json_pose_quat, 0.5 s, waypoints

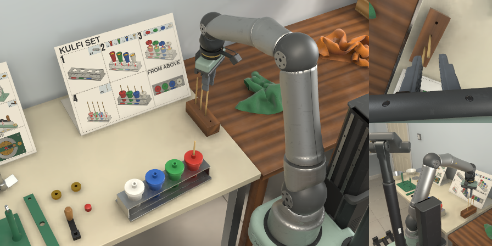R 41 -482 183, 0 0 -100, 87 50 0, 23. Base. Camera 759 550 1299, -37 -59 -72, -87 49 4
{"arm": {"position": [0.041, -0.482, 0.183], "rotation": [0.001, -0.500, -0.866, -0.002], "gripper": 0.023}, "base": [0.000, 0.000, 0.000]}

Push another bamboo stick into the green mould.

{"arm": {"position": [0.042, -0.482, 0.151], "rotation": [0.002, -0.501, -0.866, 0.003]}}
